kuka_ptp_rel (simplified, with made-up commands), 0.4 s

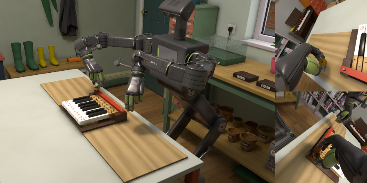R joints 85 51 -77 98 119 -77 -55, 436 -134 106, 0 1 -100, -18 98 1, 36, tips 15 21 124, 24 72 125, 6 72 125, -10 41 66, -22 39 60. L joints 101 38 -92 122 69 -112 121, 437 200 111, 0 0 -100, -72 -70 0, 20, tips 14 -28 125, 24 -63 126, 5 -63 125, -10 -43 56, -22 -42 51. Torso joints 349. Base. Camera 1068 1142 675, -53 -75 -40, -83 56 4

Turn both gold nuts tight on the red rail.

R: PTP_REL {A1 0.00, A2 -0.10, A3 -0.04, A4 0.01, A5 -0.07, A6 0.06, A7 0.08}
R: GRIP(35.2)
L: PTP_REL {A1 11.20, A2 -17.28, A3 -15.45, A4 -17.61, A5 24.34, A6 1.81, A7 31.67}
L: GRIP(5.7)
